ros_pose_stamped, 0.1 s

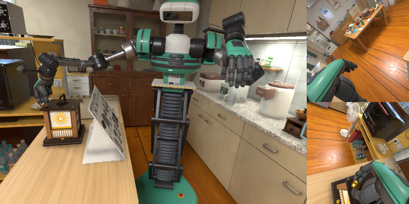R 407 -626 1064, 5 15 -99, -47 -87 -16, 19, tips 14 28 124, 24 63 125, 6 62 125, -10 42 57, -22 42 51. L 536 167 1268, 0 0 -100, -100 0 0, 96, tips 15 12 123, 21 -106 124, 4 -106 125, -13 -107 122, -28 -104 102. Base. Camera 1145 -35 1367, -95 -8 -32, -10 99 6
right_pose: {position: {x: 0.4074, y: -0.6262, z: 1.0639}, orientation: {x: -0.966, y: 0.245, z: -0.008, w: 0.079}}
right_gripper: {position: 0.0195}
right_thumb: {thumb_x: 0.0138, thumb_y: 0.0281, thumb_z: 0.1241}
right_index: {index_x: 0.0239, index_y: 0.0628, index_z: 0.1254}
right_middle: {middle_x: 0.0059, middle_y: 0.0625, middle_z: 0.1253}
right_ring: {ring_x: -0.0099, ring_y: 0.0419, ring_z: 0.0567}
right_little: {little_x: -0.0218, little_y: 0.0415, little_z: 0.0515}
left_pose: {position: {x: 0.5358, y: 0.1672, z: 1.2675}, orientation: {x: 0.707, y: -0.707, z: -0.001, w: 0.001}}
left_gripper: {position: 0.0960}
left_thumb: {thumb_x: 0.0150, thumb_y: 0.0120, thumb_z: 0.1231}
left_index: {index_x: 0.0211, index_y: -0.1056, index_z: 0.1242}
left_middle: {middle_x: 0.0040, middle_y: -0.1062, middle_z: 0.1253}
left_ring: {ring_x: -0.0126, ring_y: -0.1069, ring_z: 0.1215}
left_little: {little_x: -0.0282, little_y: -0.1044, little_z: 0.1022}
base: {forward: 0.0000, left: 0.0000, turn_left: 0.000}

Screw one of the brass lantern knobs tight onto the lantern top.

right_pose: {position: {x: 0.4056, y: -0.6264, z: 1.0636}, orientation: {x: -0.964, y: 0.254, z: -0.009, w: 0.076}}
right_gripper: {position: 0.0048}
right_thumb: {thumb_x: 0.0168, thumb_y: 0.0361, thumb_z: 0.1231}
right_index: {index_x: 0.0229, index_y: 0.0598, index_z: 0.1244}
right_middle: {middle_x: 0.0059, middle_y: 0.0584, middle_z: 0.1243}
right_ring: {ring_x: -0.0100, ring_y: 0.0426, ring_z: 0.0560}
right_little: {little_x: -0.0213, little_y: 0.0413, little_z: 0.0515}
left_pose: {position: {x: 0.5350, y: 0.1672, z: 1.2679}, orientation: {x: 0.707, y: -0.707, z: 0.000, w: 0.001}}
